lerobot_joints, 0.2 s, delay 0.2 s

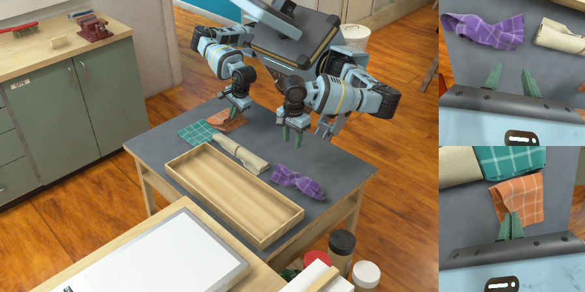R joints 141 0 -99 88 104 -100 85, 461 14 906, 5 -31 -95, 0 -95 31, 3. L joints 143 62 -91 101 -78 105 40, 495 363 976, -1 1 -100, -1 -100 -1, 43. Torso joints 307. Base. Camera 1408 1125 1890, -48 -62 -62, -76 65 -6
{"right_j1.pos": 141.0, "right_j2.pos": 0.1, "right_j3.pos": -98.9, "right_j4.pos": 88.4, "right_j5.pos": 103.7, "right_j6.pos": -100.0, "right_j7.pos": 85.3, "right_grip.pos": 3, "left_j1.pos": 142.9, "left_j2.pos": 62.1, "left_j3.pos": -90.6, "left_j4.pos": 101.1, "left_j5.pos": -77.6, "left_j6.pos": 105.0, "left_j7.pos": 40.0, "left_grip.pos": 39, "t1.pos": 307.3, "forward.pos": 0.0, "left.pos": 0.0, "turn_left.pos": 0.0}

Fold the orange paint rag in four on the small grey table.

{"right_j1.pos": 138.3, "right_j2.pos": -2.4, "right_j3.pos": -100.9, "right_j4.pos": 86.5, "right_j5.pos": 101.7, "right_j6.pos": -99.4, "right_j7.pos": 85.2, "right_grip.pos": 5, "left_j1.pos": 142.9, "left_j2.pos": 62.1, "left_j3.pos": -90.6, "left_j4.pos": 101.1, "left_j5.pos": -77.5, "left_j6.pos": 105.0, "left_j7.pos": 40.0, "left_grip.pos": 39, "t1.pos": 307.3, "forward.pos": 0.0, "left.pos": 0.0, "turn_left.pos": 0.0}
